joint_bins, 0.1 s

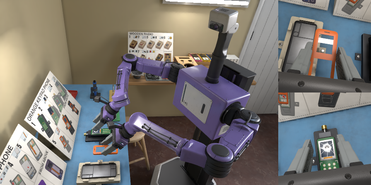R joints 98 44 78 107 25 97 61, 599 -199 91, 58 -24 -78, -38 -92 0, 48. L joints 94 24 84 95 38 69 41, 615 -21 107, 63 -27 -73, -39 -92 1, 47. Torso joints 655. Base. Camera 829 585 848, -43 -71 -56, -87 48 7

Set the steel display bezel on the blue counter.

125 128 128 127 128 125 130 120 128 128 128 128 128 128 128 103 128 128 128 128
